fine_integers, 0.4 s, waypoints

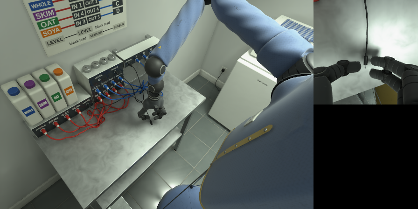R 551 -120 49, 0 1 -100, -59 -81 -1, 18, tips 0 -22 159, 15 19 160, -15 19 160. Base. Camera 244 391 898, 31 -55 -77, -80 -59 10
55087,-12039,4868,-29774,9699,79,1828,0,-2151,15862,1517,1930,16007,-1517,1924,15989,0,0,0

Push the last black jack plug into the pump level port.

55700,-12549,116,-29981,8998,-46,1823,0,-2149,15927,1517,1919,16015,-1517,1916,15996,0,-2,-5
